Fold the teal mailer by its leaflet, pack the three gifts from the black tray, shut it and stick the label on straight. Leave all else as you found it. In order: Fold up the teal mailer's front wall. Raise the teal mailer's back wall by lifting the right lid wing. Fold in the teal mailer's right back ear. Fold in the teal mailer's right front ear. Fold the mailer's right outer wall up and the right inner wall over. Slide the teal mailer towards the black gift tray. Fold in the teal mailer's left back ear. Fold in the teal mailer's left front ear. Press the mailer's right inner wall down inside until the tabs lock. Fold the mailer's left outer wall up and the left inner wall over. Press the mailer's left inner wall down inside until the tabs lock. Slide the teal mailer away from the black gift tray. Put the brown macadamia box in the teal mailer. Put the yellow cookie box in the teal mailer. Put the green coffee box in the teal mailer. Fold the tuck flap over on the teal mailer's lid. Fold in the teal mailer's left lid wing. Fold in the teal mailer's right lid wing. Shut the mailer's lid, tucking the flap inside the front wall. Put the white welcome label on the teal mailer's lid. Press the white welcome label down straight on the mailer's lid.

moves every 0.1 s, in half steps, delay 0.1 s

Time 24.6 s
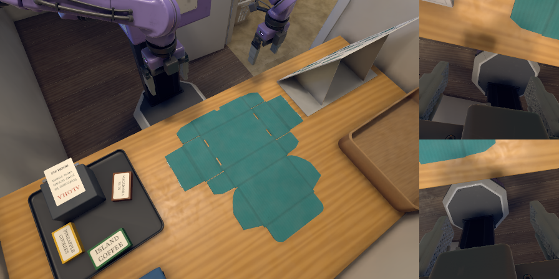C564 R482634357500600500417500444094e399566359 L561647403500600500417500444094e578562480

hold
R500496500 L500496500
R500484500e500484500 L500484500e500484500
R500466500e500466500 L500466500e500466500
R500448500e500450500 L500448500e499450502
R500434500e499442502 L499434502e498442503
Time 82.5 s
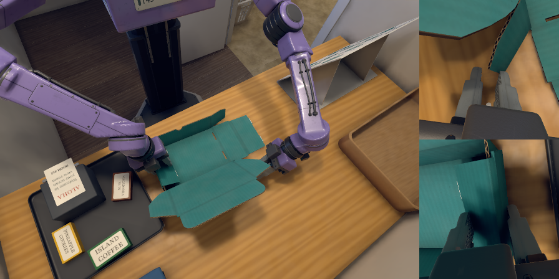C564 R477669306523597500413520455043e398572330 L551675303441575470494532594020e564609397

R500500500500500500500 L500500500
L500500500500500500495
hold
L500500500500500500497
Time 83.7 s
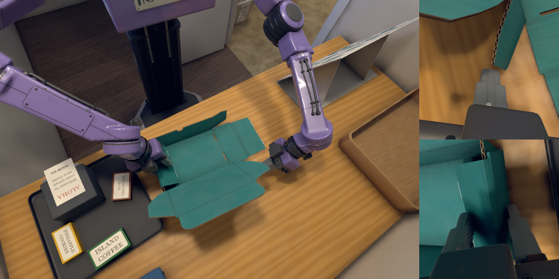C564 R477670305529596502413527458042e395573331 L553674304441575471494532594000e564609397

R497508503497498503490
R495508505496498507490
R492508506495498509490 L500500500
R492510508494498513490
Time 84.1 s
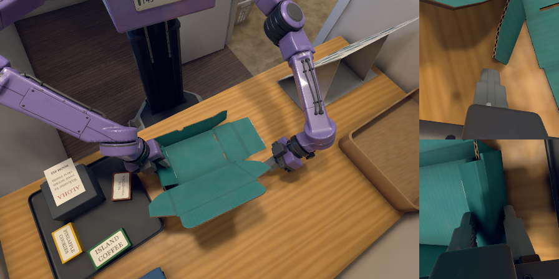C564 R477670305530595502414528459035e394574331 L555674304441575471494532594000e565609397

R490510508494498515490
R490512506493496517500
R488512505493496519500
R488514507490496520500
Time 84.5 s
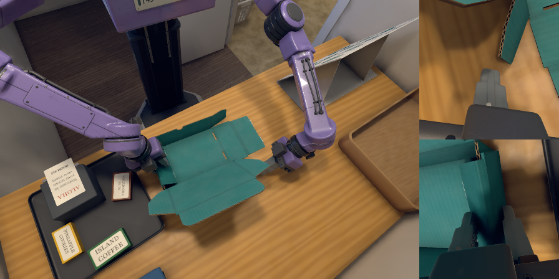C564 R476670306525597500412523458033e396572330 L555674304441575471494532594000e565609397

R486514507490496520500e526488495
R486516506490496520490
R484516506490496520500
R486518505490496520500
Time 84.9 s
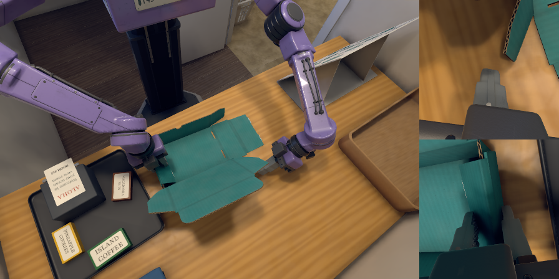C564 R475670307517598496411514457031e399569330 L555674304441575471494532594000e565609397

R484518506490496520500
R482518505492494521490
R482520505492494521500
R483520502492496523500
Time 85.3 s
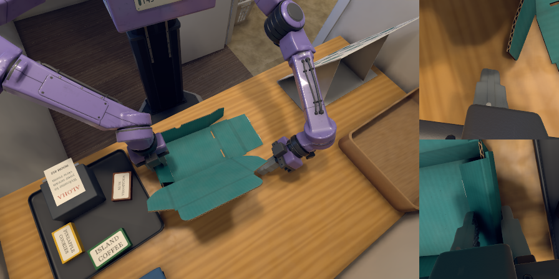C564 R475670307512599493411507456029e402567330 L555674304441575471494532594000e565609397

R485520502492496521500
R485518500492496521500
R485518500
R485518500
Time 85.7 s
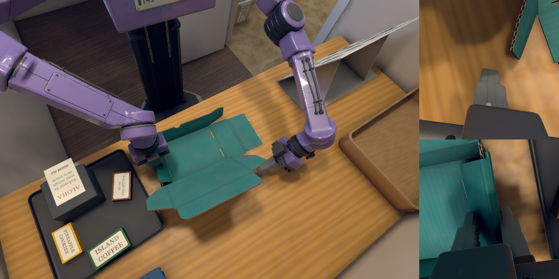C564 R474670307507599491410502456029e404566329 L555674304441575471494532594000e565609397

R485518500497494512500
R485518500498494508500
hold
hold
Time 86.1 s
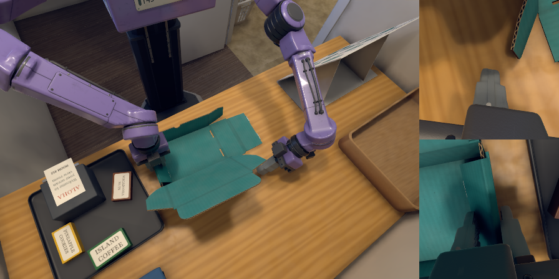C564 R473670307505599490411499455028e406566329 L555674304441575471494532594000e565609397

hold
R489516501498498508490
hold
hold
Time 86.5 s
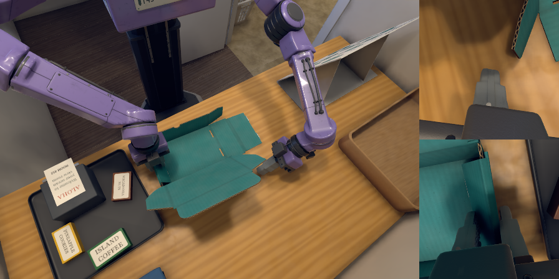C564 R473670307505599489411500455026e405566329 L555674304441575471494532594000e565609397

hold
R491516502500496508490
hold
R493516502500496506490
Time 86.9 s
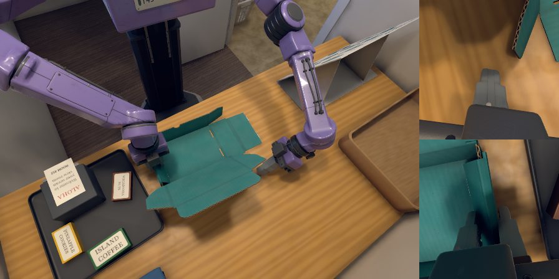C564 R473670307505599489411499455024e405566329 L555674304441575471494532594000e565609397

R493514502498496506490
R493514502498496506490
hold
hold
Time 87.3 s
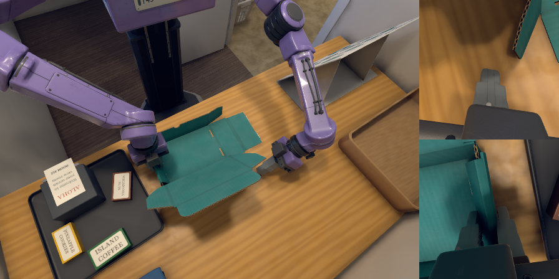C564 R473671307505599489411500455021e405566329 L555674304441575471494532594000e565609397

R493514502500498508500
R495514503500498508490 L500500500
L499498502
R497512503500498506491
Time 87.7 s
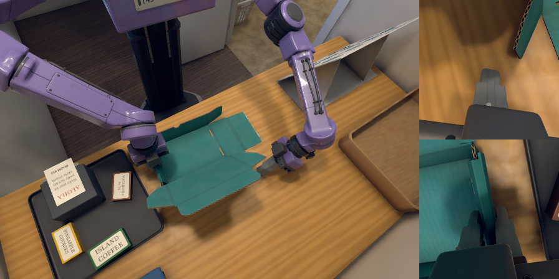C564 R472671307505599489411499455018e405566329 L555674304441575471494532594000e565609397

R497510503498498506492
R497510503
hold
hold
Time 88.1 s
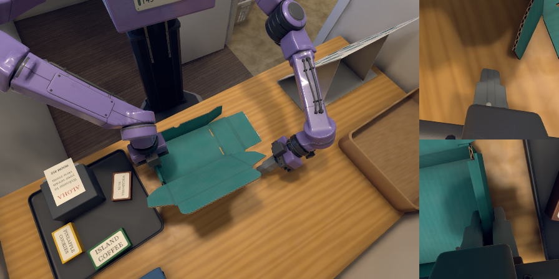C564 R472671307504599489411499454013e405566329 L555674304441575471494532594000e566609398

hold
L488502499
L475502500
L456504501
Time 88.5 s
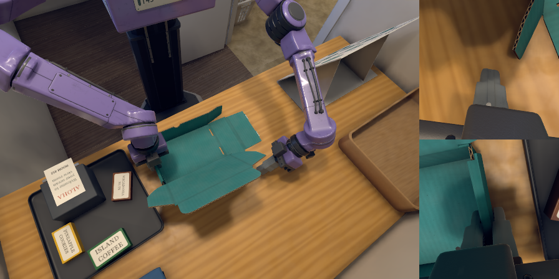C564 R472671307503599489411498454013e406565329 L555674304441575471494532594000e566609398

L444504501
L435506503
L438504506500498500500
L467502522504492501500
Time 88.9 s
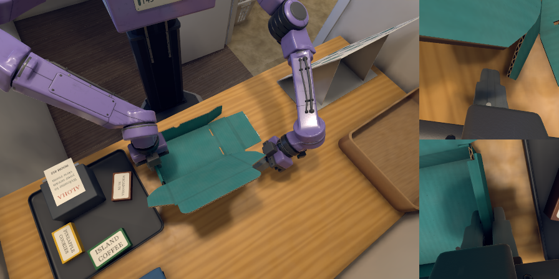C564 R472671307503599489411497454013e406565329 L547675305441576471494532594000e569610401

L495498542512482503500
L521494568527456507500e582486578
L521490591537434510500e597470595
L498488599530428504500e594456602
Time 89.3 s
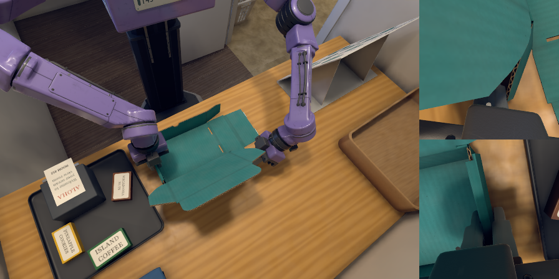C564 R472671307503599489412497453013e406565329 L544674310444577469485527595000e577609408

L470488595516440496500e577446589
L439488579501460488500e550450559
L418488557493478481500
L405490528489488478500
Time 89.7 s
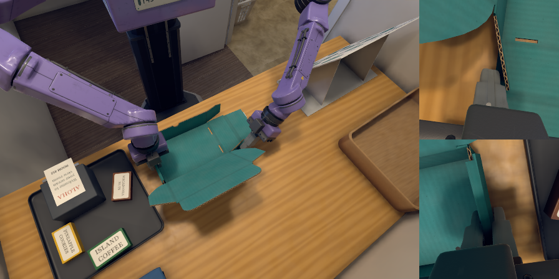C564 R472671307503599489412497453013e406565329 L542673325457581460452517586000e591601423

L402494500490492477500
L410498473494494478500e461492431
L421500454499496481500e449500422
L443502441502496486500e445506427
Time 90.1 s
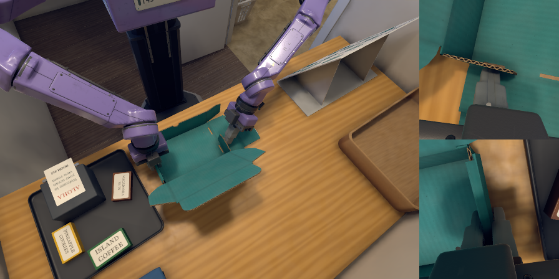C564 R472671307502599489412497453013e406565329 L526671328470583454450528582000e589597418

L463504438
L481506447501498496500
L493506463
L499504479501500498500
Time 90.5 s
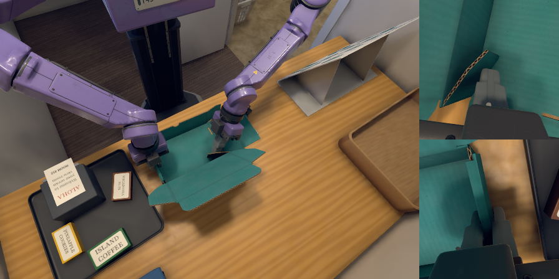C564 R472671307503599489411497454013e406565329 L519672319476586454450530581000e581598407

L502500494
L506498522499500502500
L514494549499500504500
L536496566497502510500e554500567
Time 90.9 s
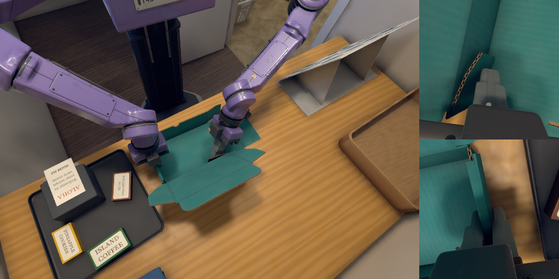C564 R472671307503599489411497454013e406565329 L518672317477586454451530582000e580598406

L555496573500504515500e564498586
L568496593512506516500e564490594
L567494618527508514500e559474595
R500508500501502502490 L562490639540510513500e552466593
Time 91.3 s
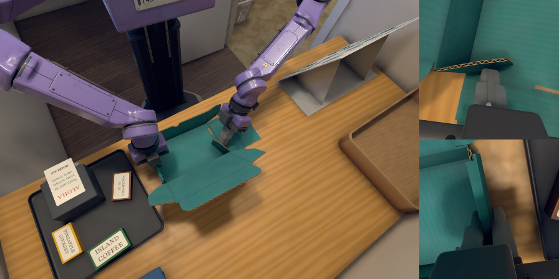C564 R472671307503599489411497454013e406565329 L526671329471584455450527582000e589597418

L551490649542510512500e543468593
L520492648537508510500e533480586
L482498642526506505500e525486575
L441506627e514496549
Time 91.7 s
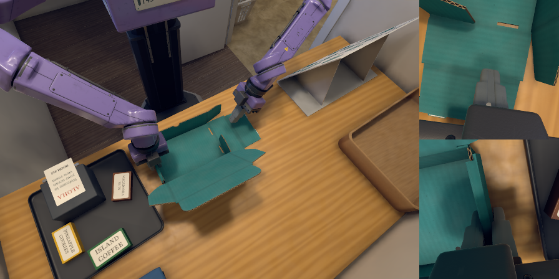C564 R472671307502599489411497454012e406565329 L535669352464590474453507588000e597592433

L413514601e504508518
L395524542504502501500
L398532487
L449524453
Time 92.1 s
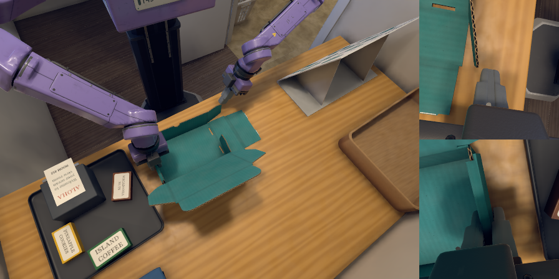C564 R472671307502599489411497454012e407565329 L523671369463591480454501589000e598592438

R498508499500500500500 L510510447
L555496442e501494498
L566490433e499494496
L547488418e488504474
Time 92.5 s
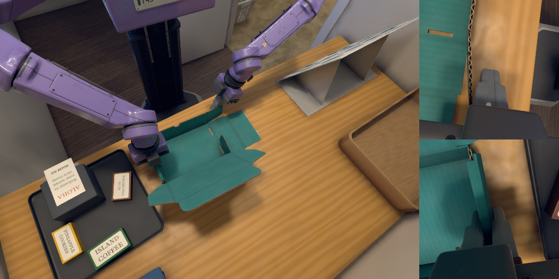C564 R472671307503599489411497454012e406565329 L520674362463591481454500589000e595594429

R498508499499500502500 L522488404504500501500
L489490404509502505500
L458492410512502508500
L432496430516504509500
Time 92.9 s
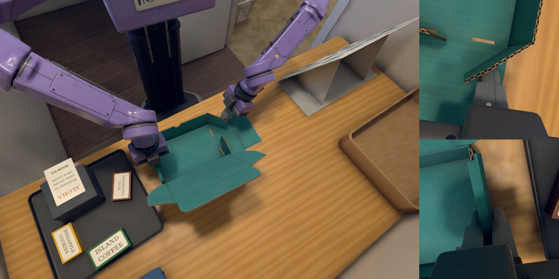C564 R472671307503599489411497455012e406565329 L525672348462591483455498589000e592594422

L414500452516504509500e440516422
L414502481512502508500
L423504502
L445504512
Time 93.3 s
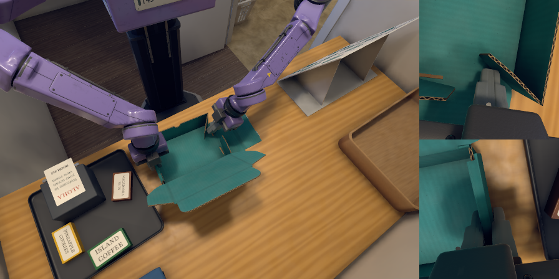C564 R472671307503599489411497454012e406565329 L513672339457590492457488590000e583596409

L463504515500500500500
hold
L495502503
L523500490
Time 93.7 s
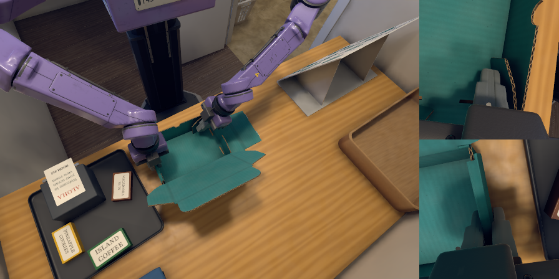C564 R472671307503599489411497454012e406565329 L505672341457590492457487589000e581596406

L553496481
L580496489495498496500e530500535
R500508500 L596492505488498492500
L604474522487496478500
